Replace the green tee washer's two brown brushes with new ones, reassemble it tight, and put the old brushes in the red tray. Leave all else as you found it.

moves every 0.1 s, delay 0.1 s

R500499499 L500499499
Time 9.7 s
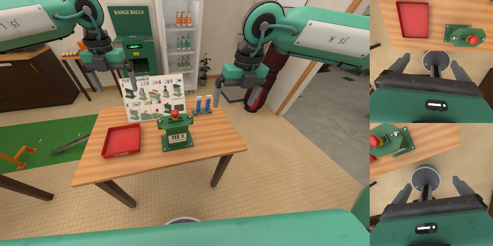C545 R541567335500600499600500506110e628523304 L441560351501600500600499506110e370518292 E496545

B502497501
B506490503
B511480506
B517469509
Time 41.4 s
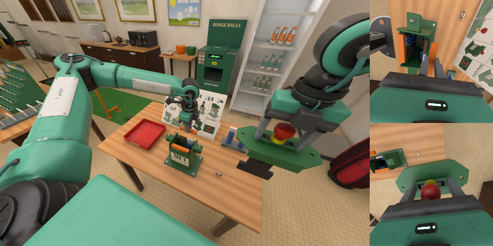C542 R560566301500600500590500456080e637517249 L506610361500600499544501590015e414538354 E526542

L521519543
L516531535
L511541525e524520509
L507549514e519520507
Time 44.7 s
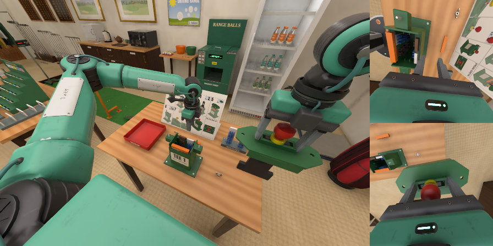C542 R560566301500600500590500456080e637517249 L507610363500600500544500590032e417539354 E526542

L489501475
L495501488
hold
hold
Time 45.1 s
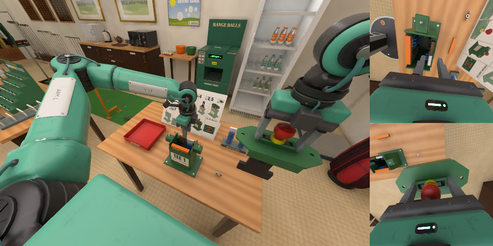C542 R560566301500600500590500456080e637518249 L503611355500600500544500590032e412538353 E526542

hold
hold
L491509502
L484519506
L485524505500499500500
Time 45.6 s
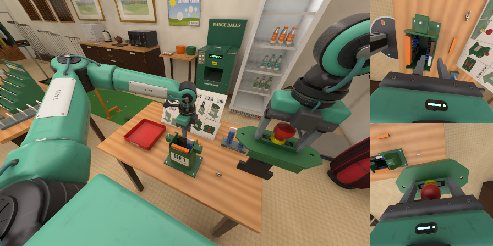C542 R560566301500600500590500456080e636517249 L502612355500600500544500590032e411539353 E526542

L493522501
L498514499
hold
hold
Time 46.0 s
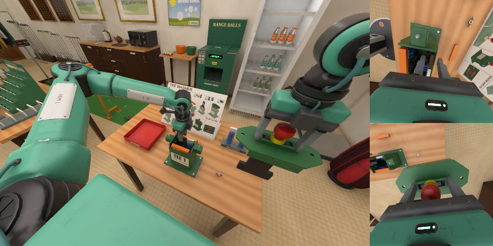C542 R560566301500600500590500456080e637517249 L498621357500600500544501590032e409544352 E526542

hold
L500499499501500500468
hold
R500498499
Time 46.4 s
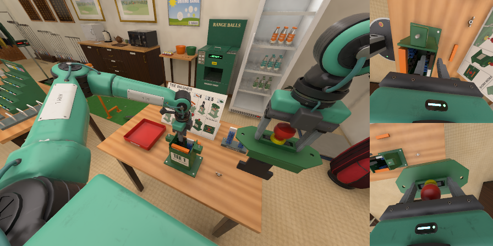C542 R560566301500600500590500456080e637517249 L498621357500600500543500590020e408544352 E526542

hold
L500497499
L500487499
L500473499e498488497
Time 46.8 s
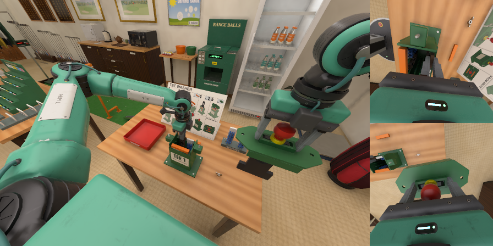C542 R560566301500600500590500456080e637517249 L498621357500600500544500590009e409544352 E526542

L500458499e497481495
L500447499e498479494
L500442499e498478493
L500441499e499478493
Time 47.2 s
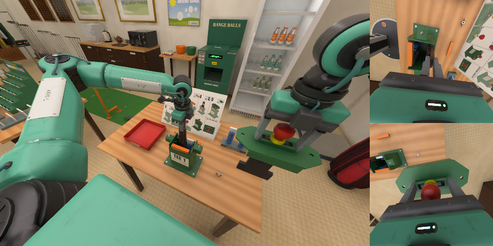C542 R560566301500600500590500456080e637517249 L498603357500600500544500590009e407537350 E526542

L500442499e501478493
L500443500e502479494
L495453504e499485494
L487466510
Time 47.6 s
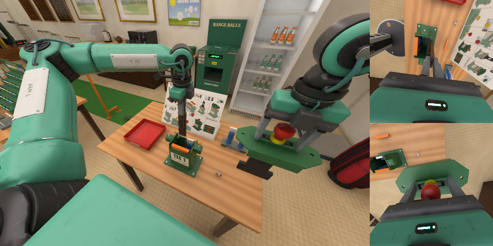C542 R560566302500600500590500456080e637518249 L498579357500600500544500590009e406528347 E526542

L473483521
L462494531
L456501536
L456503536500500499500e474515489
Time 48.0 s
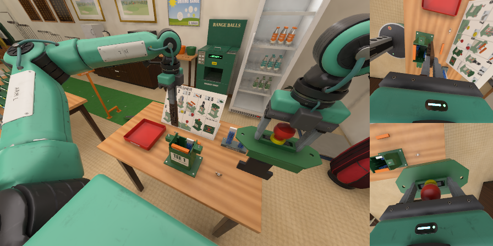C542 R560566302500600500590500456080e637518249 L486573367500600500544500590009e398529343 E526542

L458510534498500496500e474517488
L460516532496500492500e473521487
L461520532495500490500
L462521532496500489500
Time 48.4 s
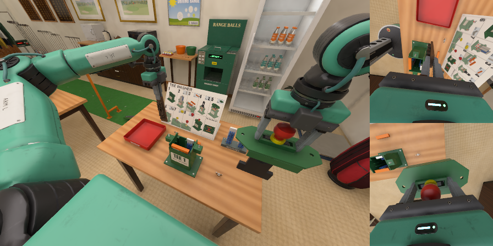C542 R560566302500600500590500456080e637518249 L469578382509600495544500590009e387536338 E526542

L462522532496500490500
L463522531496500490500
L465524530495500489500
L467528528495499488500
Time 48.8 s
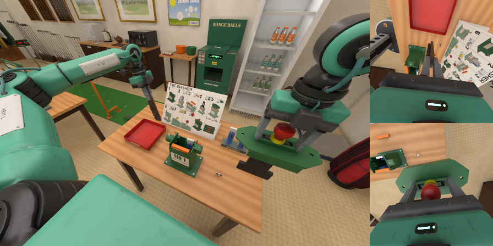C542 R560566302500600500590500456080e637518249 L453588396524596488544500590009e379546334 E526542

L472536523495499488500e499511501
L478542517495500488500
L488540510495500490500
L495533503496500492500
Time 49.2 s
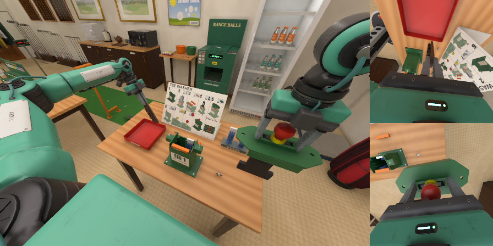C542 R560566301500600500590500456080e637517249 L442604406540589480544500590009e378551333 E526542

L500518500
hold
L501498498
hold
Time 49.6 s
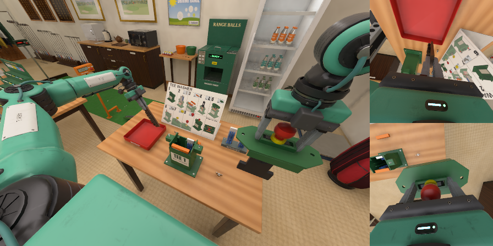C542 R560566301500600500590500456080e637518248 L442611406545587478544500590009e378554334 E526542

hold
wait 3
L501498498
L501498498500500499500
L501498498
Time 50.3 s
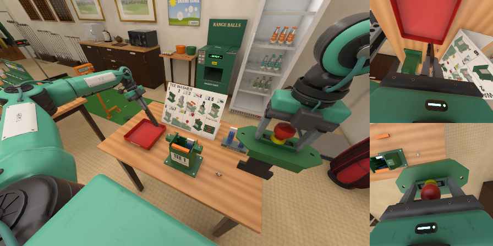C542 R560566301500600500590500456080e637517249 L442611406545587478544500590009e378554334 E526542

hold
hold
L500513500
L499527502
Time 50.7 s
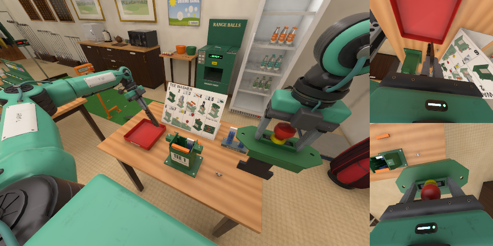C542 R560566301500600500590500456080e637517249 L442611406545586478544500590009e378554334 E526542

L499533501
L498529501501500501500
L492523503502500504500
L485520506504500508500
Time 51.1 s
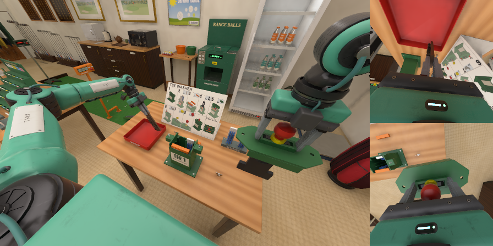C542 R560566301500600500590500456080e637517248 L441623407545587478544500590009e380558335 E526542

L476523510507500513500e506497505
L470532513509500518500e507499507
L472539513509500520500e508502506
L477543509509500520500e509505508
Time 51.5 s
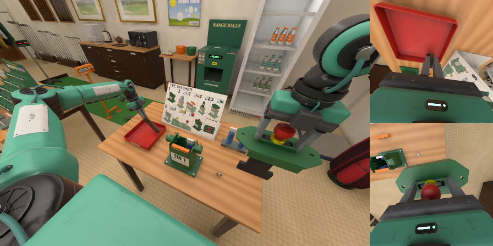C542 R560566302500600500590500456080e637518249 L432634413531594486544499590010e381558337 E526542

L485538505509501518500
L492531502507501514500
L497525500506500511500
L498521499505500510500
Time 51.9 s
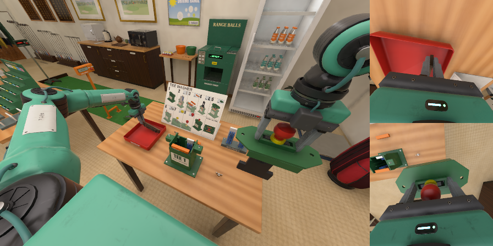C542 R560566301500600500590500456080e637518249 L426649415509599495544500590010e384560339 E526542

L500511499
L500504499502500503500
L499500499501500502500
hold
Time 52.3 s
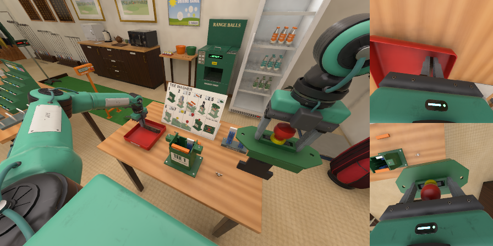C542 R560566301500600500590500456080e637518249 L425655416502600500544500590009e385561340 E526542

hold
L500500498501500501525
hold
hold
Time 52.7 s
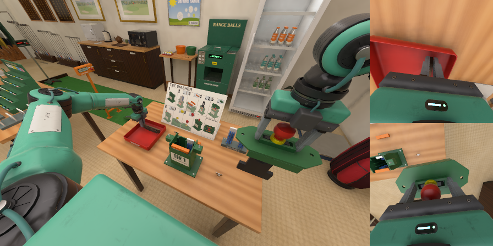C542 R560566302500600500590500456080e637518249 L425655416501600500544499590021e385561341 E526542

L500498499
L500495499
L500482499
L501466499
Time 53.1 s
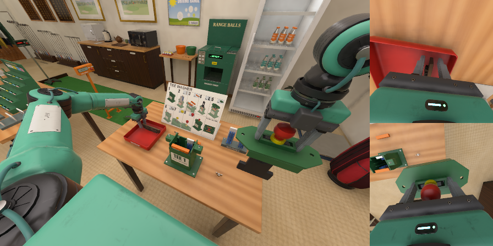C542 R560566301500600500590500456080e637518249 L425654415500600500544500590034e385561340 E526542

L502452499
L504445498e495482495
L511444496
L520446494
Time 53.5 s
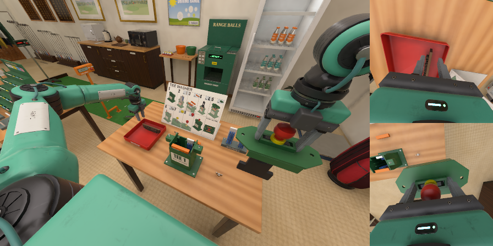C542 R560566301500600500590500456080e637518249 L426635415501600501544499590034e382556337 E526542

L529453491499499501500
L537460489
L545470486
L550478485
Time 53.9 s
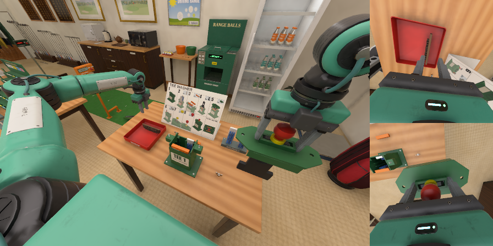C542 R560566301500600500590500456080e637518249 L439617412500600500543500590034e383550338 E526542

L553487484e524488516
L554493484
L554496484
L555498484
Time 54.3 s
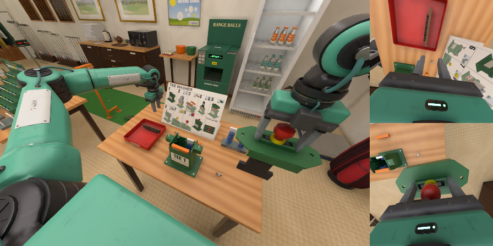C542 R560566301500600500590500456080e637518249 L461612406500600500543500590034e391545343 E526542

L555499484
L554499484e536493517
L555499483e538492516
L555498483e539494515
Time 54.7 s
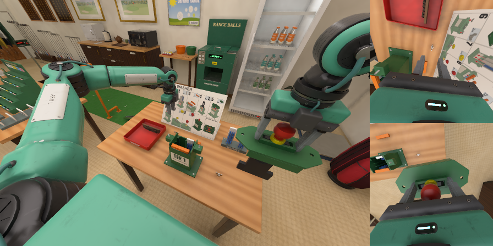C542 R560566301500600500590500456080e637517249 L484612399500600500544500590034e404543350 E526542

L555499484e543496515
L554499484
L554499484501499500500
L554499484
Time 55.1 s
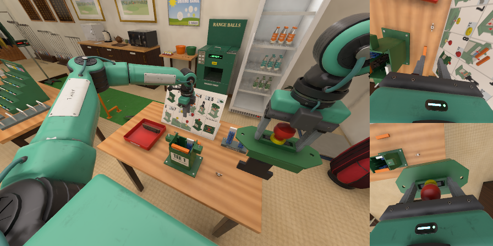C542 R560566301500600500590500456080e636517249 L506612393500600500543501590034e420540356 E526542

L554499484
L554499484e549499505
L554499484e551500503
L554498484e553502501
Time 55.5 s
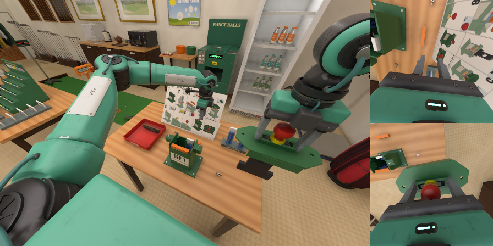C542 R560566301500600500590500456080e636517249 L529612386499600500543500590034e440540358 E526542

L554499484e552503498
L554499485
L554500485
L553500485
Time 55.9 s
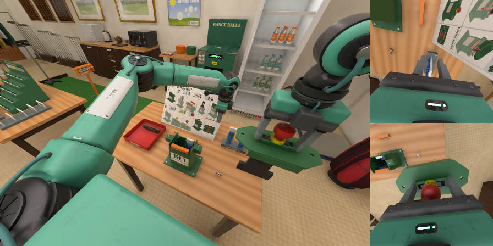C542 R560566301500600500590500456080e636517249 L552612380499600500543500590034e461540358 E526542

L545501486
L534502489
L517502494
L505500498
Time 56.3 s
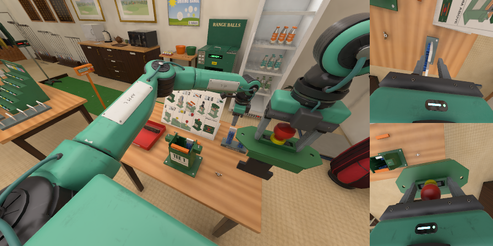C542 R560566301500600500590500456080e636517249 L569613375499600500543501590034e479543353 E526542

hold
hold
hold
hold
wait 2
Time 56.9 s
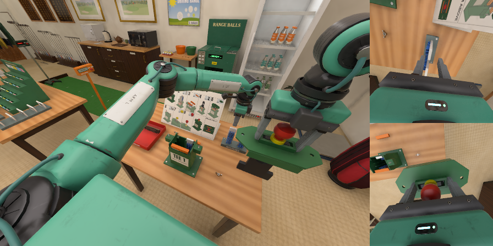C542 R560566301500600500590500456080e636517249 L570613375500600500543500590034e480544353 E526542

L497499500
L496499500
hold
hold
hold
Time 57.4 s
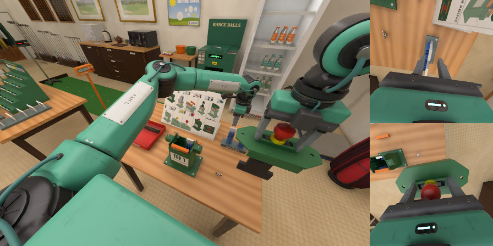C542 R560566301500600500590500456080e636517249 L569614375500600500543500590034e480544353 E526542

L500510498
L501521498500501499500
L500526498
L499522499
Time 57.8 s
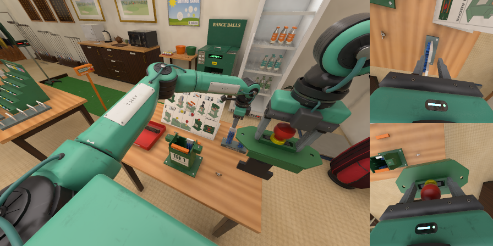C542 R560566301500600500590500456080e636517249 L569618375500600500543500590034e480546353 E526542

L499512499
L499504499
hold
hold
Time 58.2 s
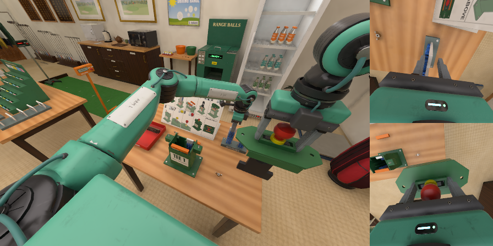C542 R560566301500600500590500456080e636517249 L570624375500600500543500590034e481549354 E526542

hold
L499498499500500500466
hold
hold
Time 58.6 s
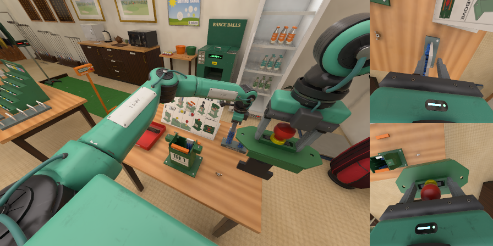C542 R560566301500600500590500456080e636517249 L570624375500600500543500590019e481550354 E526542

hold
L499497499
L498489499
L497478499
L494463498e495478498
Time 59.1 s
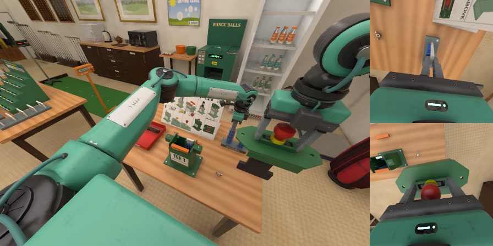C542 R560566301500600500590500456080e636517249 L570623375500600500543500590009e480549354 E526542

L488455497e490473499
L476454493e476475503
L464460490e464477505
L456463489
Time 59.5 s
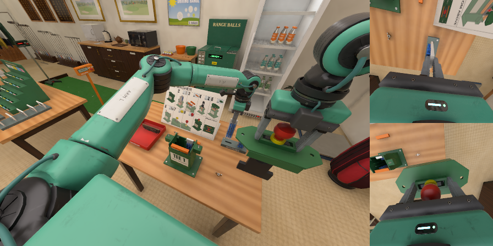C542 R560566301500600500590500456080e636517249 L565606374500600500544500590009e474538354 E526542

L454465488
L454466487
L454466487
L454466487
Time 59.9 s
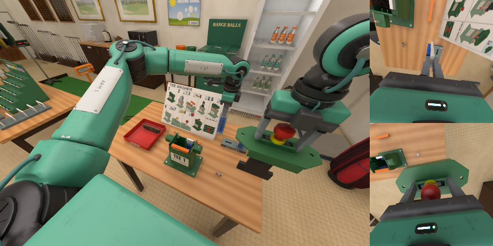C542 R560566301500600500590500456080e636517249 L547592369501600501544499590009e455529355 E526542

L453467487
L452472487
L449479486e453493491
L446487485e451497489
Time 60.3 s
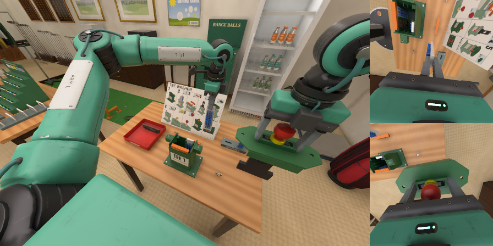C542 R560566301500600500590500456080e636518249 L528579365501600501544499590009e435523353 E526542

L445493485
L448499486
L454503487
L469512490
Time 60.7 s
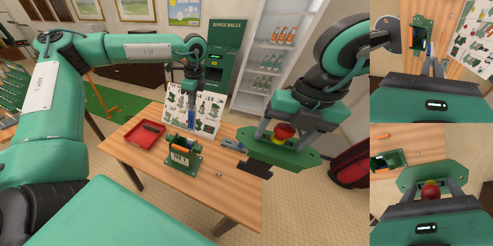C542 R560566301500600500590500456080e637517249 L506576359501600501544499590009e414524348 E526542

L484518494
L495514498
L499505499
hold
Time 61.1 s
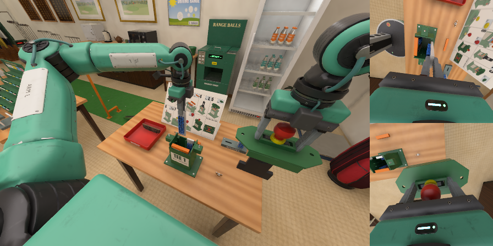C542 R560566302500600500590500456080e637518249 L497581357500600500544499590009e405528347 E526542

hold
hold
hold
hold
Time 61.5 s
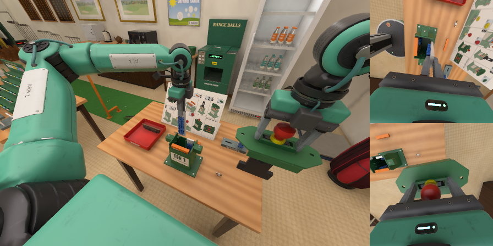C542 R560566301500600500590500456080e637517249 L497582357500600500544499590009e405528347 E526542

hold
hold
L501499498
L502499498
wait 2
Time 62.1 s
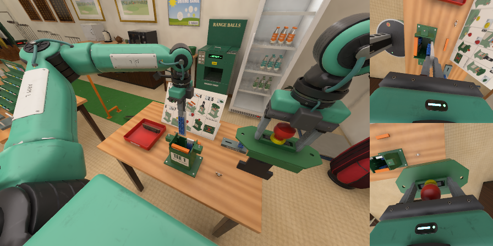C542 R560566301500600500590500456080e637517249 L498582357500600500544499590009e405528347 E526542

hold
L500504497
L501510495500501500500
L501513496e504502502
L501512498
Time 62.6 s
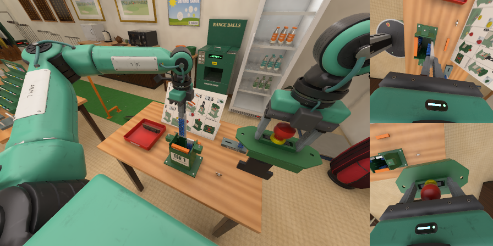C542 R560566301500600500590500456080e637517249 L498585356500600500544500590009e406529347 E526542

L500510499
L500509498
L500506498
hold
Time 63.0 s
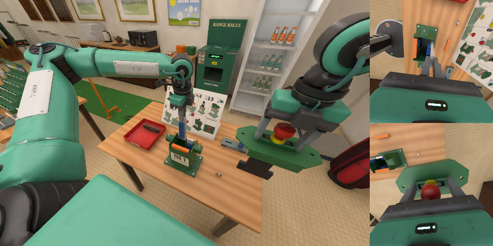C542 R560566302500600500590500456080e637517249 L498589356500600501544500590009e406530348 E526542

hold
hold
L500512498
L500526499
L500537499
